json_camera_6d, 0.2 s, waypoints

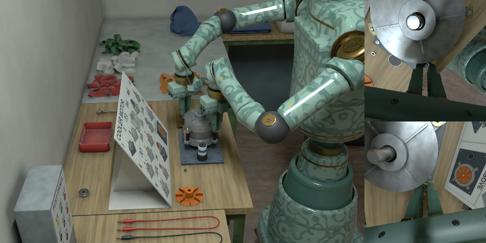R 10 -37 1622, 1 85 53, -89 25 -38, 9. L 117 15 1534, 0 84 54, 89 -24 38, 9. Base. Camera 946, -1 -85 -53
{"right": {"position": [0.010, -0.037, 1.622], "rotation": [0.452, 0.464, -0.762, -0.892, 0.249, -0.378], "gripper": 0.009}, "left": {"position": [0.117, 0.015, 1.534], "rotation": [-0.449, -0.480, 0.753, 0.893, -0.241, 0.379], "gripper": 0.009}, "base": [0.000, 0.000, 0.000]}

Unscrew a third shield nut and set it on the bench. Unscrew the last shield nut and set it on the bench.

{"right": {"position": [0.007, -0.036, 1.620], "rotation": [0.787, 0.315, -0.531, -0.617, 0.425, -0.662], "gripper": 0.007}, "left": {"position": [0.119, 0.015, 1.536], "rotation": [-0.785, -0.332, 0.523, 0.620, -0.418, 0.664], "gripper": 0.007}, "base": [0.000, 0.000, 0.000]}
